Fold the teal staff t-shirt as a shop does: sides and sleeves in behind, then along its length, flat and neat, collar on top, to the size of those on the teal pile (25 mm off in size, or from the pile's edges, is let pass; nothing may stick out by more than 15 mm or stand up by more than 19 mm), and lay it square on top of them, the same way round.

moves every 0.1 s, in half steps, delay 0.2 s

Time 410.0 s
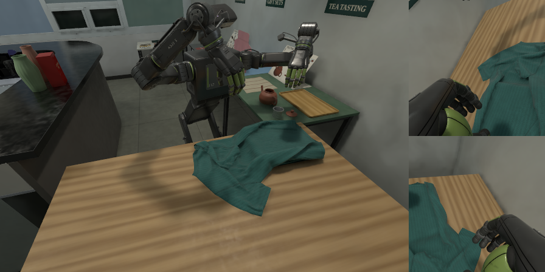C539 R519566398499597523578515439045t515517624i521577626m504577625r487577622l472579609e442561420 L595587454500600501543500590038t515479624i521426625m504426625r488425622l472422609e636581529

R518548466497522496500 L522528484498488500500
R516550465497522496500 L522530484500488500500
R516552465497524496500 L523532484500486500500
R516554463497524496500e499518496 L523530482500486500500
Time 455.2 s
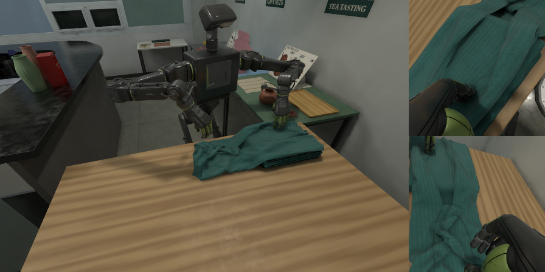C539 R493625418494598518590513459025t515527624i521567626m504566625r488567621l472569609e402584440 L594646471503591540505460591096t515512623i521394624m504394625r487393622l472397603e636598537

L508498488
L512500486
L513498483
L513498481m499498500e500494488
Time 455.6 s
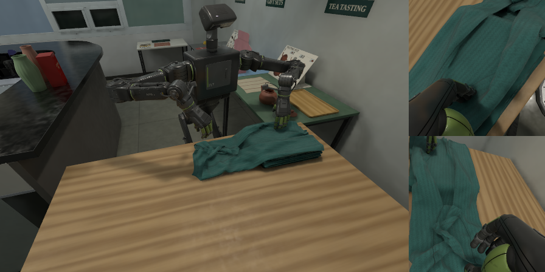C539 R493625418494598518590513459025t515527624i521567626m504566625r488567621l472569609e402584440 L596646468503591541506459591096t515512623i521394624m504395625r487393622l472397603e636598535

L515500481
L515498481m499498500
L513498481
L511498484m499497500
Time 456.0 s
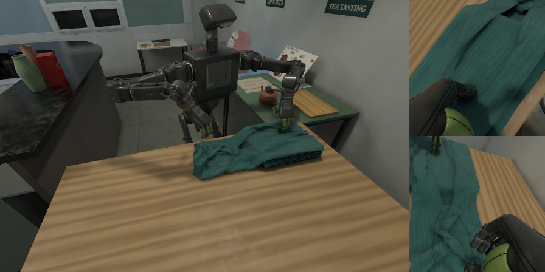C539 R493625418494598518590513459025t515527624i521567626m504566625r488567621l472569609e402584440 L599646464503591541506459591096t515512623i521394624m504395625r487393622l472397603e636598533

L510498488
L507500493
L505500495
hold
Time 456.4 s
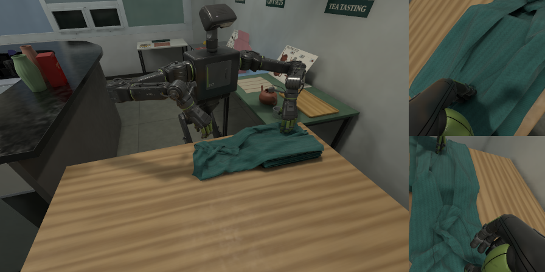C539 R493625418494598518590513459025t515527624i521567626m504566625r488567621l472569609e402584440 L601646460503591541506459591096t515512623i521394624m504394626r487393622l472397603e636598531

Lm500497499
hold
Lm500496499
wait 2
L501482506t500498501i500502501m500500499r500503500l500502501
L502466510496500501500t500488501i500512501m500511500r500512500l500510505
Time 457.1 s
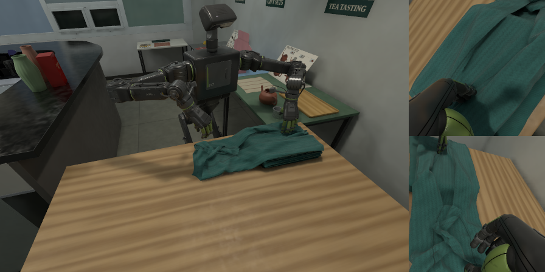C539 R493625418494598518590513459025t515527624i521567626m504566625r488567621l472569609e402584440 L602646460503591540505459591096t515512623i521394624m504394625r488393622l472397603e636598531

L505456515492502501500m500513500r500512500l500510505
L512454522490504502500t500487501i500512500m500513501r500512500l500511504
L521454529486506500500i500511500m500513501r500511500l501504502
L528454532484508501500i500505500m500505500r500505500l500504501
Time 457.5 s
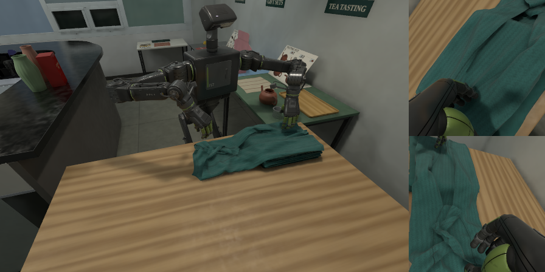C539 R493625418494598519590513459025t515527624i521567626m504566625r488567621l472569609e402584440 L603639462503593537507463593082t515503624i521406625m504404625r488405622l472407608e637595536

L532454533484510503500t500497498i500504500m500505500r500505500
L532454531486508502500t500503500i500501500m500501500
L531456527488506502500t500495501i500506500m500505500
L529460525490506502500t500498500i500501500m500501500
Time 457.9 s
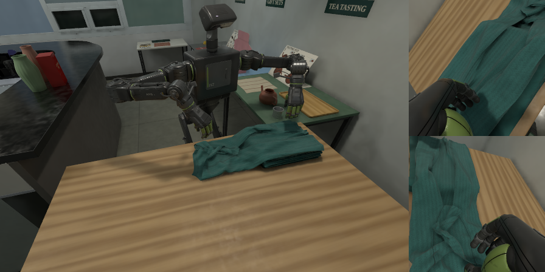C539 R493625418494598518590513459025t515527624i521567626m504566625r488567621l472569609e402584440 L609629468504597525513474596066t515495625i521414626m504413626r488414622l473416611e637591550

L524466522492506501500t500490500i500503500m500502500
L520472519494504501500t501484498i500506499m500503499
L512482510t500502500i500499500m500501500
Lt500505500m500499500
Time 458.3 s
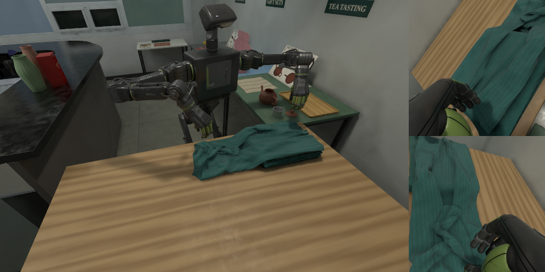C539 R493625418494598518590513459025t515527624i521567626m504566625r488567621l472569609e402584440 L615621473503598518517482597058t515489625i521418626m504416626r488415622l473416611e636588559

hold
hold
L498498502
hold
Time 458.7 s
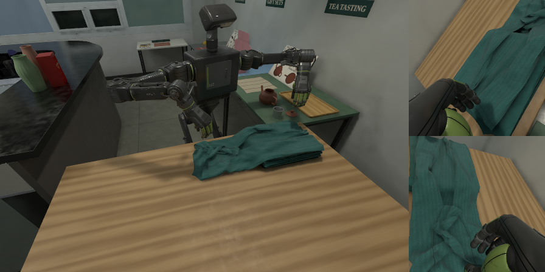C539 R493625418494598518590513459025t515527624i521567626m504566625r488567621l472569609e402584440 L616620473503598517518482597060t515491625i521416626m504416625r488415622l473416611e636588559

L492496499498504500500t500490500i500505500m500505500r500510500l500505498
L479494496498508500500
L466492492498510500500t500496500i500505500m500505500r500505500l500505498
L457492487496512501500t500497500i500505500m500505500r500502500l499502499
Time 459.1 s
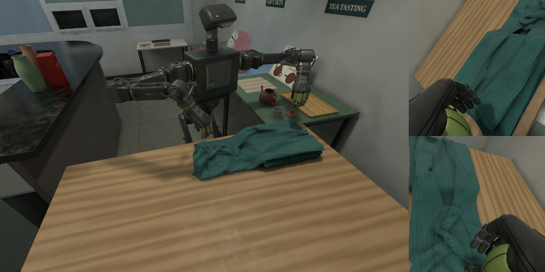C539 R493625418494598518590513459025t515527624i521567626m504566625r488567621l472569609e402584440 L614619473504599517520483596049t515484625i521420626m504419625r488423622l473421610e636588558

L450492484496516501500t500500499i500501500m500502500
L448492483496518503500t500494499i500503500
L446494481494518503500t500499500i500501500m500501500r500501500e504502467
Re500496500 L442494480494520501500t500494499i500505499m500502499e503500461
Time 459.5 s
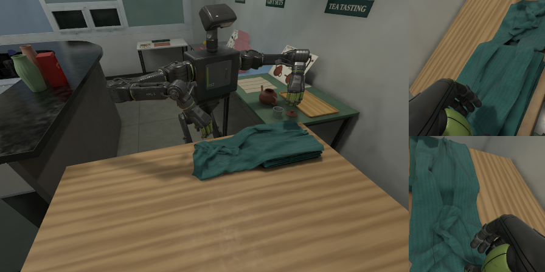C539 R493625418494598518590513459025t515527624i521567626m504566625r488567621l472569609e402584440 L604618469504599513532486594043t515481624i521423626m504423625r488424622l472423609e637589552

L441494478494520503500t500501500i500501500m500503500
L441498476494520503500
L441502476494520503500
L443500476494520503500
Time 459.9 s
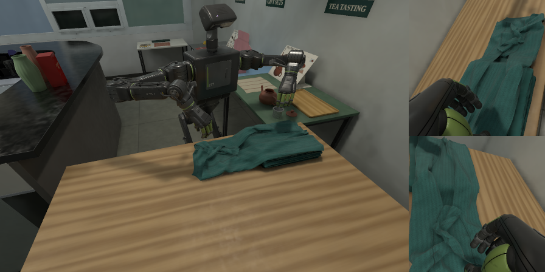C539 R493625418494598518590514459025t515527624i521567626m504566625r488567621l472569609e402584440 L591617464505600509546490588039t515479624i521426625m504425625r488425622l472423609e638590542

L446502473494520503500
L448504473495518505500
L453504474495518505500
L457504477494516503500
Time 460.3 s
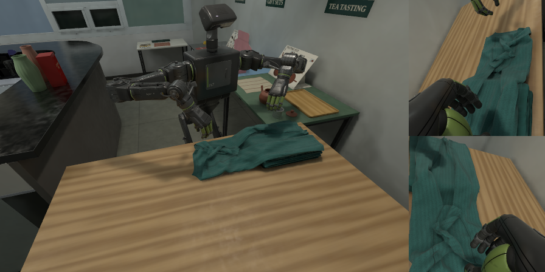C539 R493625418494598518590513459025t515527624i521567626m504566625r488567621l472569609e402584440 L579618457503600504559495581040t515480624i521425626m504426625r488425622l472423609e636593530

L462504478494514503500
L468504481496512503500
L477502488496508503500e495500481
L489500496498504502500
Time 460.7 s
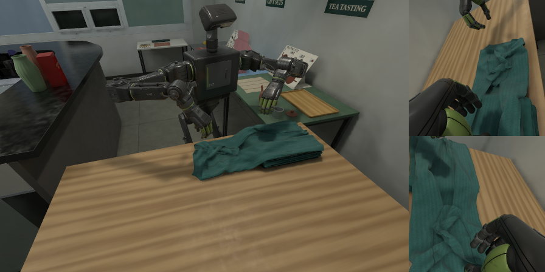C539 R493625418494598518590513459025t515527624i521567626m504566625r488567621l472569609e402584440 L571619452501600501567499574040t515480624i521425626m504426625r488425622l472423609e634595522

hold
hold
hold
hold
R497504505500492502500t500489500i500511500m500512500r500511500l500511500 L490506502t500496500i500506500m500505500r500505500l500506500
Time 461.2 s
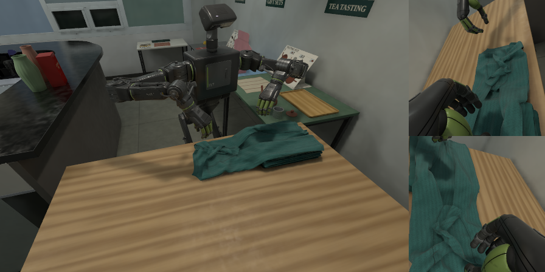C539 R493625418494598518590513459025t515527624i521567626m504566625r488567621l472569609e402584440 L569620451500600500569500573040t515480624i521425626m504426625r488425622l472423609e634595521

R493510507501482504500t500477500i500523500m500523500r500517501l499522499 L478516500
R490514510501478504500m500520500l500520499 L469522499t500496500i500506500m500505500r500505500l500506500
R488516510501476504500r500513500 L465524500t500496500i500506500m500505500r500505500l500505500
R486520513499472504500i500503499 L462526501t500496500i500506500m500505500r500505500l500505500
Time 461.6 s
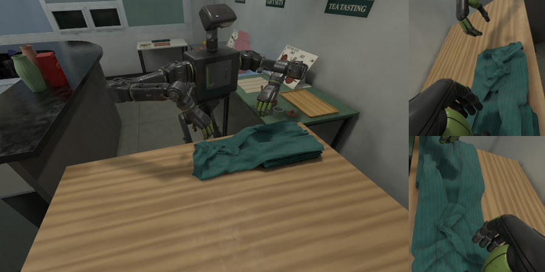C539 R491627419490598518594515469063t515508625i521586626m504586625r488582622l471589609e402584440 L565623450500600500569500573031t515477624i521431626m504431625r488430622l472429609e633596518

R486522515499470504500t500499500 L457530500t500496500i500506500m500505500r500505500l500505500
R486522515499470504500 L455532498t500496500i500506500m500505500r500505500l500505500
R487524517499468506500 L455534498t500496500i500506500m500505500r500505500l500505500
R487526519499468506500 L455536498t500496500i500505500m500505500r500505500l500505500
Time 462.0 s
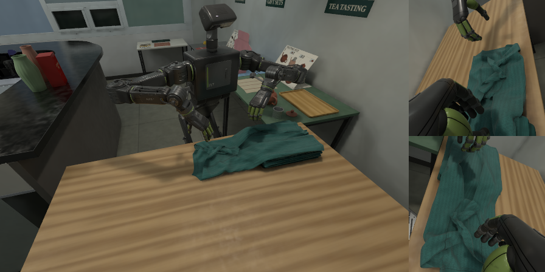C539 R488632421483597514598518490070t515504624i521589625m504589625r487589622l472592608e402585440 L556630450500600501569500573020t515472624i521439626m504437625r488436622l472436609e630600512

R485526521499466506500 L453538496t500496500m500505500r500505500
R484526523499466504500 L449538497t500495500l501502500
R484526525497466505500 L448536495t500495500
R486526525497468505500 L448536495t500497500
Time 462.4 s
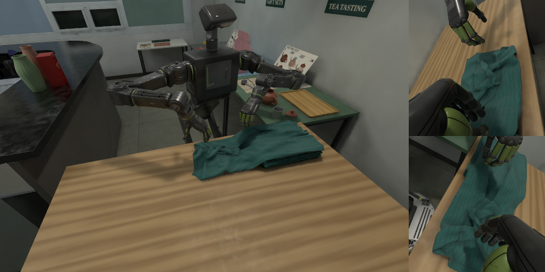C539 R484638425476597508596523516070t515504625i521589625m504589625r487590622l472592608e402587439 L545638448500600501569499573009t515467624i521443626m504443626r488442622l472440609e625606505

R488528523497470505500 L448538495498500500500t500496499i500503499m500501499
R489530520499472504500 L453538496t499498500i500500499m500500499
R493528518499474504500 L457538496m500499500
R497530515499478504500 L465538496i500498500m500499500
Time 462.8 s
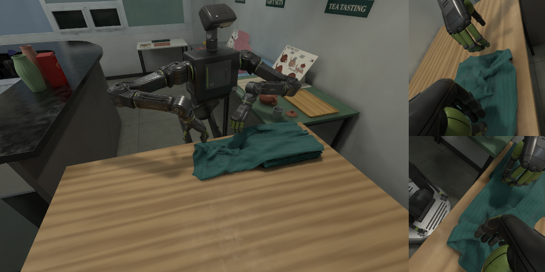C539 R481645429472596500589526537070t515504625i521589625m504589625r487590622l472592608e403588439 L533647447500600500569500573003t515463624i521445625m504444625r488443622l473441609e618612498

R500530512498482502500 L473538497m500500501
R504530509498486500500 L480538500e482518493
R503528508498488500500 L484538501
R503526506498490502500 L488534500
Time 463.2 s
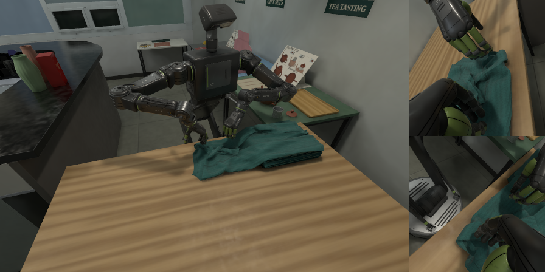C539 R480652431470595495582528549070t515504625i521589625m504589625r487590622l472592608e405590437 L527656446500600500569500573004t515463624i521444625m504443626r488443622l473441609e613618495

R505522505500492502500 L492530499
R505512505500496500500 L496518501
hold
hold
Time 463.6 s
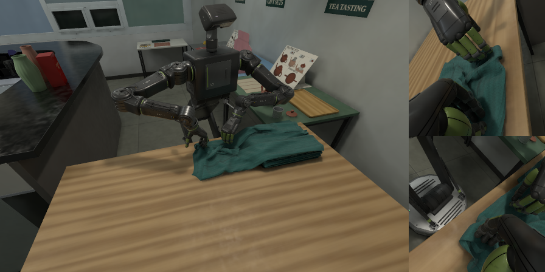C539 R481657432470595493579529554070t515504625i521589625m504589625r487590622l472592608e407592435 L525663445500600500569500573004t515463624i521444625m504444626r488443622l473441609e610621495

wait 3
L502498502
hold
L502498502
hold
R500498502
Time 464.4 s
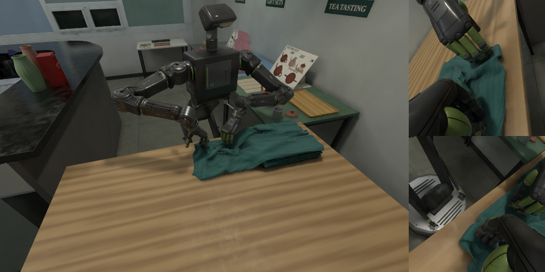C539 R481657432470595493579529554070t515504625i521589625m504589625r487590622l472592608e407592436 L525663445500600500569500573004t515463624i521444625m504444626r488443622l473441609e611621496

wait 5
R500502502 L501502504
R502508502 L501506504
R505514503 L500512502
R505516503 L502516502
R503514504e505496495 L500514502
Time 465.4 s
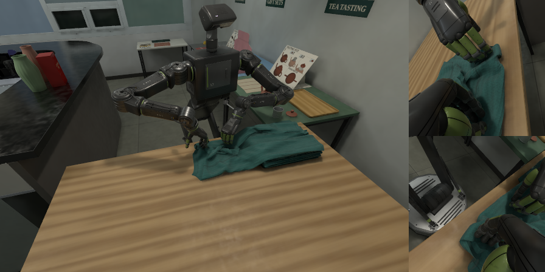C539 R481659432470595493579529554070t515504625i521589625m504589625r487590622l472592608e407593435 L525664445500600500569500573004t515463624i521444625m504444626r488443622l473441609e611622496

R503510504e502498498 L500508502
Re500504500 L501504504
Li500500501
Lt501500500
